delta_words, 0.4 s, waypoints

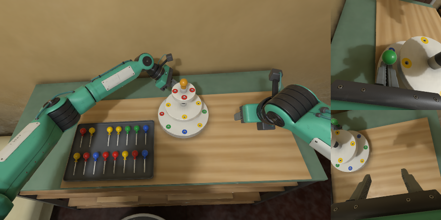R 233 521 308, -1 90 44, 100 0 2, 70. L 26 678 563, 73 66 -17, -15 -8 -99, 2. Base. Camera 763, -6 83 55, 100 7 0

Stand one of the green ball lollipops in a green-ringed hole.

R left 1 up 1 tipaway 0 L left 1 tipaway 0 close 2 B500500500
